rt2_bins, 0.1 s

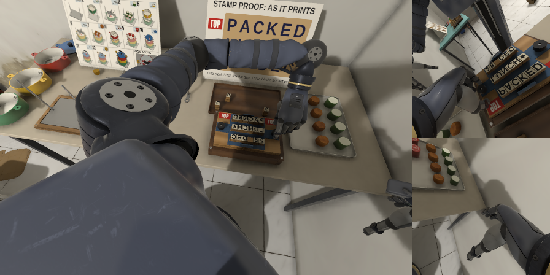R 458 -146 111, 0 0 -100, 100 0 0, 96, tips 15 -12 123, 21 106 124, 4 106 125, -13 107 122, -28 104 102. L 450 180 81, 0 0 -100, 74 67 0, 24, tips 16 -22 124, 14 -80 126, 6 -43 74, -10 -40 65, -21 -39 59. Base. Head 56 60. Camera 87 56 547, 28 41 -87, 83 -56 0

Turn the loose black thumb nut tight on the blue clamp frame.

0 128 128 128 128 128 128 0 128 128 128 128 128 128 128 128 128 128 128 128 128 128 128 127 129 128 128 128 128 202 128 128 128 128 129 128 128 128 128 128 128 128 128 128 128 128 128 128 128 128
